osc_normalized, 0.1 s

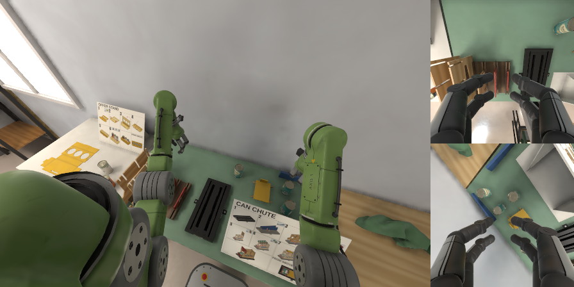R 550 -168 351, 25 -16 -96, -77 57 -30, 29, tips 18 -22 147, 18 23 146, -18 23 146, -18 -22 147. L 510 391 319, 0 0 -100, 0 -100 0, 29, tips 18 22 146, 18 -23 146, -18 -23 146, -18 23 146. Base. Camera 112 32 884, 63 25 -73, 37 -93 0

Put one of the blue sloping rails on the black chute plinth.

[0.000, 0.000, 0.000, 0.000, 0.000, 0.000, 0.54, 0.000, 0.000, 0.000, 0.000, 0.000, 0.000, 0.000, 0.000, 0.000, 0.000, 0.000, 0.000, 0.000, 0.000, 0.000, 0.000, 0.000, 0.000, 0.53, 0.000, 0.000, 0.000, 0.000, 0.000, 0.000, 0.000, 0.000, 0.000, 0.000, 0.000, 0.000, 0.064, 0.015, 0.009]
